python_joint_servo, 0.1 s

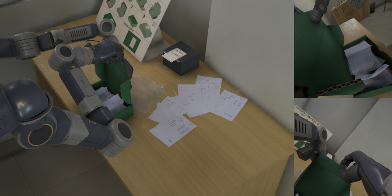R joints 8 51 -66 108 -18 -100 62, 537 -24 213, 54 -9 -84, 83 -13 55, 3, tips 16 41 122, 23 59 125, 6 59 124, -10 40 64, -21 39 58. L joints 6 67 -55 36 87 -85 -68, 566 9 44, -17 1 -98, 4 100 0, 54, tips 15 -12 124, 24 -81 126, 6 -82 125, -10 -40 66, -22 -39 60. Torso joints 494. Base. Camera -221 -884 1060, 54 51 -67, 68 -73 0
right.servo_j([0.144, 0.888, -1.153, 1.878, -0.321, -1.740, 1.085])
right.gripper.move(0.003)
right.move_thumb(0.016, 0.041, 0.122)
right.move_index(0.023, 0.059, 0.125)
right.move_middle(0.006, 0.059, 0.124)
right.move_ring(-0.010, 0.040, 0.064)
right.move_little(-0.021, 0.039, 0.058)
left.servo_j([0.098, 1.168, -0.961, 0.631, 1.515, -1.479, -1.182])
left.gripper.move(0.054)
left.move_thumb(0.015, -0.012, 0.124)
left.move_index(0.024, -0.081, 0.126)
left.move_middle(0.006, -0.082, 0.125)
left.move_ring(-0.010, -0.040, 0.066)
left.move_little(-0.022, -0.039, 0.060)
torso.move(0.494)
base.move(0.000, 0.000, 0.000)

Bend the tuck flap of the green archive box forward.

right.servo_j([0.165, 0.860, -1.213, 1.886, -0.412, -1.709, 1.121])
right.gripper.move(0.000)
right.move_thumb(0.018, 0.062, 0.112)
right.move_index(0.022, 0.048, 0.120)
right.move_middle(0.005, 0.048, 0.118)
right.move_ring(-0.010, 0.041, 0.062)
right.move_little(-0.021, 0.040, 0.056)
left.move_little(-0.021, -0.040, 0.059)
